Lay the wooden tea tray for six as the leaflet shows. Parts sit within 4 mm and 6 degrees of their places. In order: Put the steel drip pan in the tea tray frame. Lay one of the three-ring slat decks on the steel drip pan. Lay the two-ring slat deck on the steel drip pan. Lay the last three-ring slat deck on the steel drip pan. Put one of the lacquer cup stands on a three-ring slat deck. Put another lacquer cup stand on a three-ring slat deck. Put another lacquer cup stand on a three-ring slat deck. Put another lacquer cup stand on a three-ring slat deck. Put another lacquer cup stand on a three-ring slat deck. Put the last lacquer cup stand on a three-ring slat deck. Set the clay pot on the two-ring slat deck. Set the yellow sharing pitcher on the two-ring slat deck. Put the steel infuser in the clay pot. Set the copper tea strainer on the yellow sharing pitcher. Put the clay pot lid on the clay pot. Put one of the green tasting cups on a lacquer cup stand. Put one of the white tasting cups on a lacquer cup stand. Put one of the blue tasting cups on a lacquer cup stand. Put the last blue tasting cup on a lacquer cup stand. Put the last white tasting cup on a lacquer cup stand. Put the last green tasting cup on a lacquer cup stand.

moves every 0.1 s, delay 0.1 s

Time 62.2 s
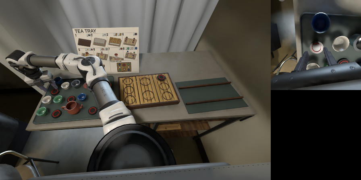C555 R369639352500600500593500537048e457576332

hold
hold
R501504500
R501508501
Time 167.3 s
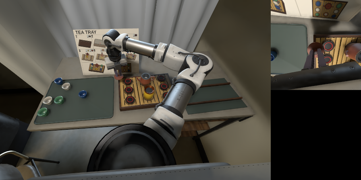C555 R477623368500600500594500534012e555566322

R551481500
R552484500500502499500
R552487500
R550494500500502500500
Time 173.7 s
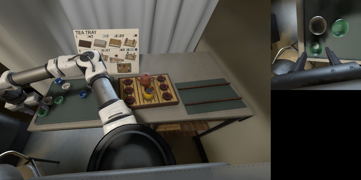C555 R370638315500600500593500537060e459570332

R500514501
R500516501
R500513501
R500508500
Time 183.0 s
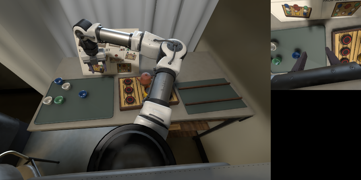C555 R445614366500600500598500521060e532561334

R445511495500496500500
R445512495501496500500
R446514495501495501500
R447515494500495501500
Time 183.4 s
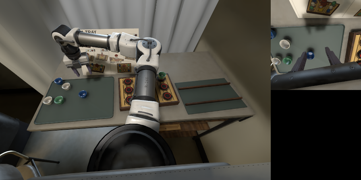C555 R423619364501600500596499527060e512562340

R447516495500496501500
R447519495500496500500
R449521495500496500500
R454524495500496501500
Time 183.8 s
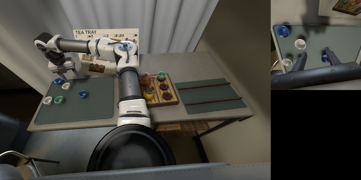C555 R398627362501600499594500534060e486567341

R460526496501497501500
R473524498
R486518499
R496509501
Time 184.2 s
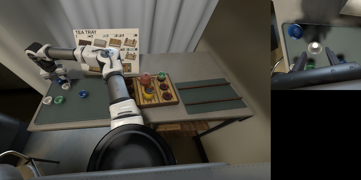C555 R387636361500600500593500536060e475571339

hold
R500500500500499500500
hold
hold
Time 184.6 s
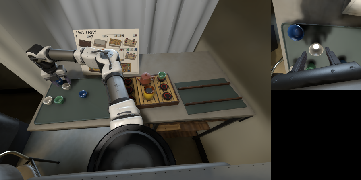C555 R386638361500600500593500537060e474573338

R501507500
R501514500
R501517500
R500514500
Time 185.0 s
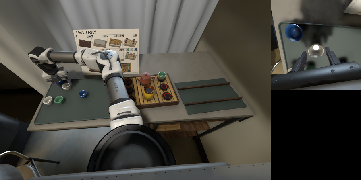C555 R387642361500600500593500537060e474575338

R500508500
hold
hold
R500500500500500500483
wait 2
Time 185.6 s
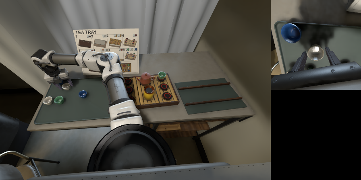C555 R387644361500600500593500537060e474576338

hold
hold
hold
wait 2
R501493500
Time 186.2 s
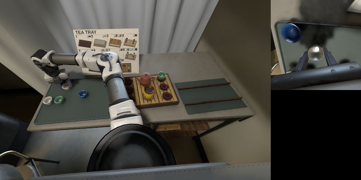C555 R387644361500600500593500537047e474576338

R505486500500501500500
R518477500
R531472500500502500500
R543471500500503500500e546489508
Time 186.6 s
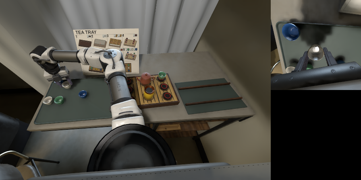C555 R391638361500600501593500536047e477573339

R549474499499503500500e550488506
R552478499499503500500e553488503
R553479499499503499500e550489500
R553481499500503499500e550492497
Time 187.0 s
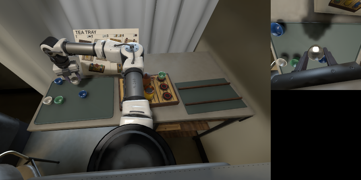C555 R411627360499600500595501532047e497568342

R554483499500503499500e550491494
R554485499500504500500e552489490
R555486499499504500500e551491487
R555487499499504499500e550493484
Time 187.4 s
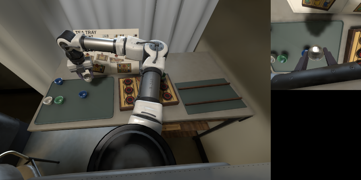C555 R436619360499600500596501527047e524563338

R555487500500503499500e547494482
R555488499500503499500
R555489499499503500500
R555490499499504500500
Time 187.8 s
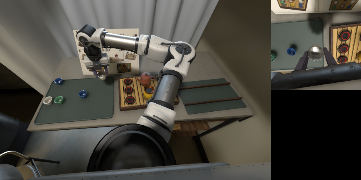C555 R458614359500600500598500522047e544561329

R555491499500504500500
R556492499500504499500
R556493499500503499500
R556495500500503499500
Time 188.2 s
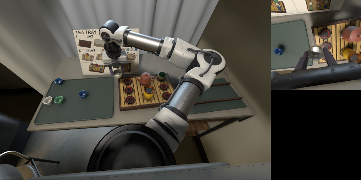C555 R479611359500600500598500517047e557561319

R556496499500503500500
R556497499499504500500
R556499499499504500500
R556501500500504499500
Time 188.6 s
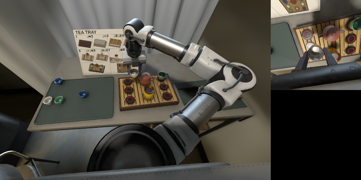C555 R502610358499600500599501513047e571562304

R556503500500503499500
R556506499500503499500
R555509499500504500500
R553515499500504500500
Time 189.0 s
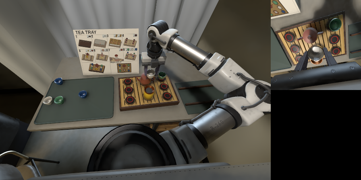C555 R525611358500600500600500508047e580564290

R550522500500503499500
R541530500500502499500
R531534500500502500500
R518530500
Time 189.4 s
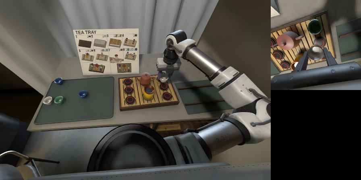C555 R543621358500600500600500504047e585569279

R508521500
R501511500
hold
hold
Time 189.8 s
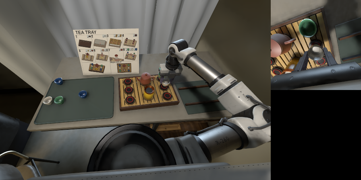C555 R547629357500600500600500503047e586574276

hold
R500504500
R500509500
R500512500
R500510500
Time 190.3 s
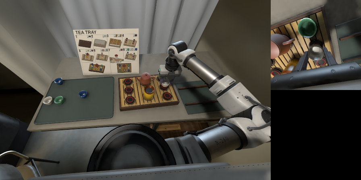C555 R547632357500600500600500503047e586575276

R500506500
R500502500500500500510
hold
hold
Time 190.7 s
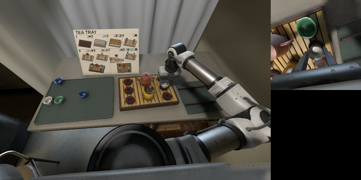C555 R547633357500600500600500503050e586576276

hold
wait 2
R500493500
R499484500
R495472499
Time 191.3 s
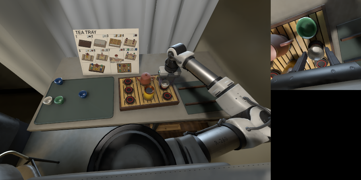C555 R547633357500600500600500503057e586576276

R487465499e498485506
R472467497500498500500e496487512
R457474496500496500503
R447483494500496500500
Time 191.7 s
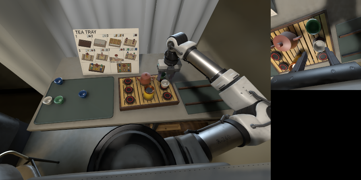C555 R539619357500600500600500505057e584569280

R444490494500496500500
R443495494500495500500
R443498494500495500500
R443500494500496500500
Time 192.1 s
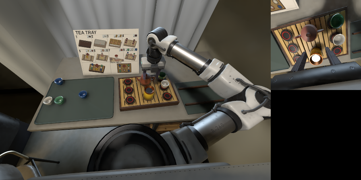C555 R519615355500600500599500510060e580567289

R443502495500496501500
R443504495500495501500
R443505494500495500500
R443506494500496500500
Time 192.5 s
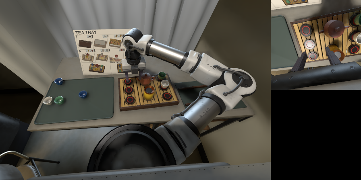C555 R495616353500600500599500517060e571565304

R443507494500496501500
R444509495500495501500
R444510495500495500500
R444510495500496500500e457506532
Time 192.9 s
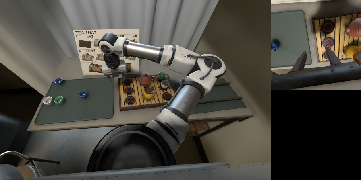C555 R472619350500600500597500523060e557564320

R444511494500496501500
R445513494500496501500
R445514494500495501500
R445516494500495500500
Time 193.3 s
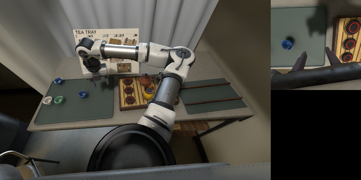C555 R446624348500600500595500530060e533567335

R446518495500496500500
R450520496500496501500
R456522496500497501500
R470521497
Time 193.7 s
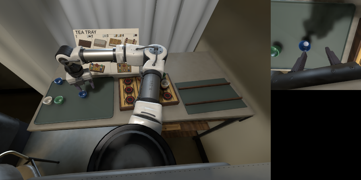C555 R427631346501600500594500535060e517569340

R484517498500499500500
R495509500
hold
R500500500501500501500
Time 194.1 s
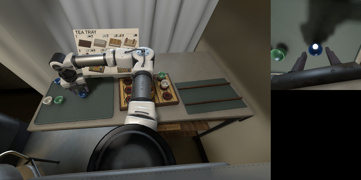C555 R418638345501600499593500537060e508573341

hold
hold
R500506500
R499513499
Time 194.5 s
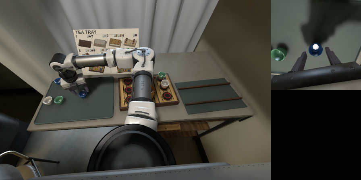C555 R418638345500600500593500537060e509573341

R499516499
R500514500
R500508500
hold
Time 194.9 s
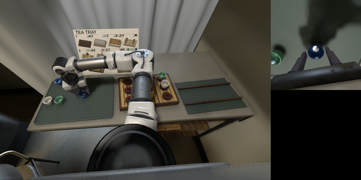C555 R418643345500600500593500537060e508575341

hold
R500500500500500500482
hold
hold
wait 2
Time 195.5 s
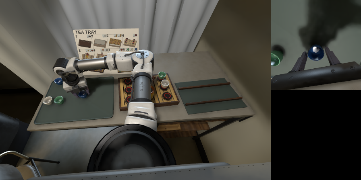C555 R418644345500600500593500537049e508576341

hold
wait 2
R502493500
R507485499
R520477499500501500500e521492498
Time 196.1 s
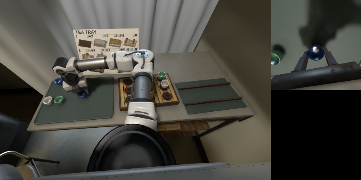C555 R419642345500600500593500537048e509575341

R534472499500503500500
R546471499499504500500
R551473498499504499500
R553477498500504499500
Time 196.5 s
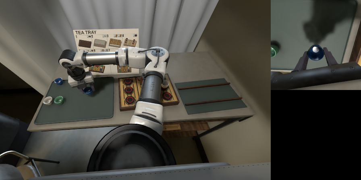C555 R436630344500600500595500532048e526569337

R554479498500504499500
R555480498500504500500
R555481497499504500500
R555483498499504499500
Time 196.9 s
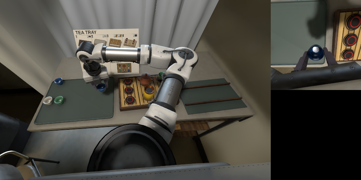C555 R455622343499600501596501527048e542566330

R556484498500504499500
R557485498500504499500
R557487498500504500500
R556488498499505500500
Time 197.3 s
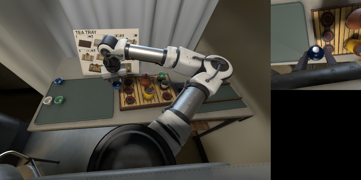C555 R481615342499600500598500521048e566563311

R557490498499505499500
R557491498500504499500
R557493498500504499500
R558495498500505500500
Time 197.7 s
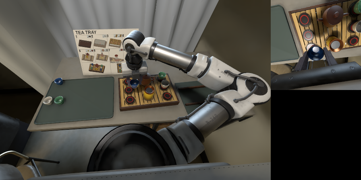C555 R505611341500600500599500515048e579564291

R558498498500505500500
R558501498500504499500e516495452
R557505498500504499500e512491454
R556512498500505499500
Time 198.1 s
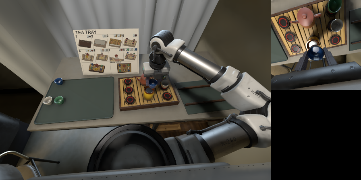C555 R526611340500600500600500509048e585565276

R552520499500505500500
R543530499500503500500
R532536499500502500500
R518532499
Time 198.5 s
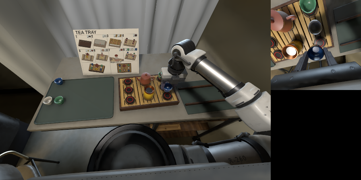C555 R547623339499600500600501504048e589570259

R507523500500501499500
R501511500
R500504500
hold
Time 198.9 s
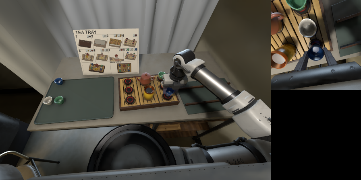C555 R549629339500600500600500503048e589573258

hold
R499504501
R499509501
R500512501
R501510500
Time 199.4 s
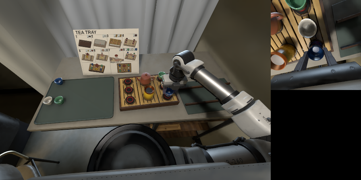C555 R549631340500600500600500503048e589574259

R500506500
R500502500500500500510
R500502500500500500509
hold
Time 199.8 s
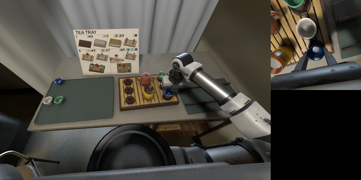C555 R549633340500600500600500503048e589575259

hold
hold
hold
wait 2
R500492500
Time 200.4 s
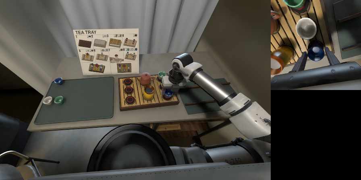C555 R549634340500600500600500503057e589575259

R499483500
R494472501
R485466502500499500503
R469468505501498500500
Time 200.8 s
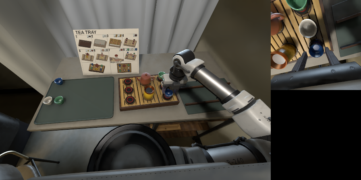C555 R548628340500600500600500503057e589572259

R454475508501497500500
R446483510501497500500
R443488511501497501500
R442493510501497501500
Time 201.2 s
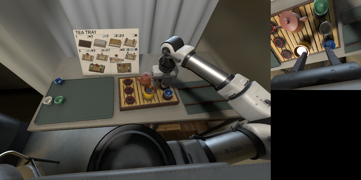C555 R532616343501600501600499506060e587565271

R442495510501496501500
R442496510501496500500
R442497511502497500500
R441499511502497501500
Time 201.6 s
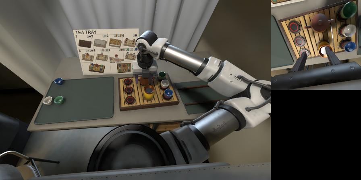C555 R505614348500600503599499512060e576560296

R441500510501497501500e468499547
R442501510501497501500
R442502510502497501500
R442502510502496501500
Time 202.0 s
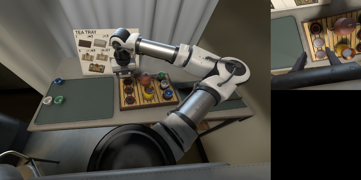C555 R481614352499600505599500516060e561559315

R442502510502496501500
R442503511501497501500
R442505511501497501500
R441505511502497501500
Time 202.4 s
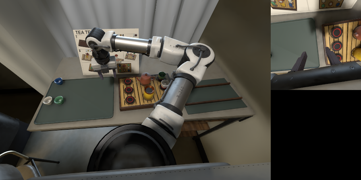C555 R460615356499600506598500520060e547558326

R442506510502497501500
R442506510502496501500
R442507510501496501500
R442507511501497501500
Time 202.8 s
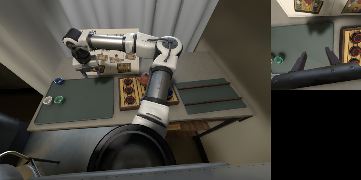C555 R436617360498600508597500524060e526559336

R442508511502497501500
R443509510502497501500
R443510510502497501500
R443511511501497501500
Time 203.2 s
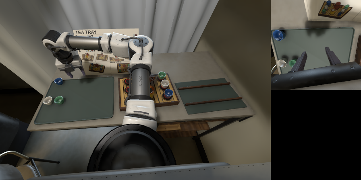C555 R412621365497599510596500529060e502561341

R443513511501496501500
R443515510502496501500
R445517510502497501500
R448520510502497501500
